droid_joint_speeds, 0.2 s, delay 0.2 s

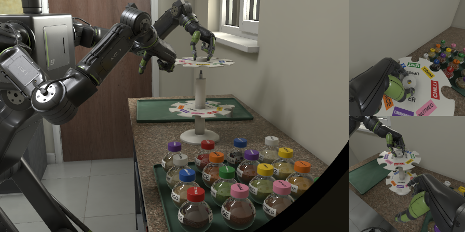R joints 60 32 -33 102 84 -85 32, 470 -63 295, -32 47 -82, 83 56 0, 59, tips 15 -4 125, 15 97 125, 6 44 74, -10 40 66, -21 39 59. L joints 73 40 -47 90 72 -75 47, 590 147 310, -3 -49 -87, -100 6 0, 19, tips 15 -22 124, 15 -68 125, 7 -45 63, -10 -42 56, -22 -42 51. Torso joints 447. Base. Camera 737 -1177 489, -18 94 -29, 98 19 0

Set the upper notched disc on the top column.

[0.00, 0.00, 0.00, 0.00, 0.00, 0.00, 0.00, 0.38, 0.000, 0.000, 0.000, 0.000, 0.000, 0.000, 0.000, 0.000, 0.000, 0.000, 0.000, 0.000, 0.000, 0.000, 0.000, -0.01, -0.01, -0.01, 0.01, -0.02, 0.01, 0.01, 0.96, 0.000, 0.000, 0.000, 0.000, 0.000, 0.000, 0.000, 0.000, 0.000, 0.000, 0.000, 0.000, 0.000, 0.000, 0.000, 0.000, 0.000, 0.000, 0.00]
